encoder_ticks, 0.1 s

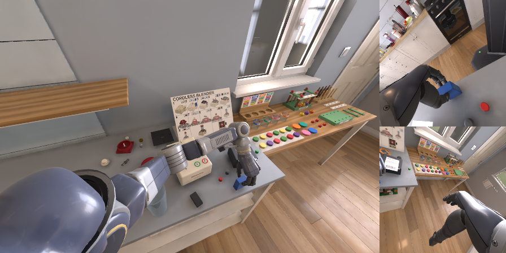R joints 86 83 -49 111 84 -97 19, 400 -378 341, 0 0 -100, 100 0 0, 96, tips 15 -12 123, 21 106 124, 4 106 125, -13 107 122, -28 104 102. L joints 3 63 -55 44 84 -94 -93, 511 -18 72, 0 0 -100, 60 80 0, 19, tips 15 -29 124, 24 -64 125, 6 -64 125, -10 -40 63, -21 -39 56. Torso joints 604. Base. Head 28 39. Camera 109 39 656, 68 37 -64, 48 -88 0
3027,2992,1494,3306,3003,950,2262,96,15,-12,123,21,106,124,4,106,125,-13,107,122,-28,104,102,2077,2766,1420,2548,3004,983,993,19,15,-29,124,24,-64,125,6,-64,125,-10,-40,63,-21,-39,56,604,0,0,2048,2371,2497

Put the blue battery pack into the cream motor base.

3027,2992,1495,3307,3003,950,2263,96,15,-12,123,21,106,124,4,106,125,-13,107,122,-28,104,102,2095,2773,1435,2586,3008,970,1039,5,17,-48,117,23,-54,122,5,-54,121,-10,-40,61,-20,-40,55,604,0,0,2048,2370,2497
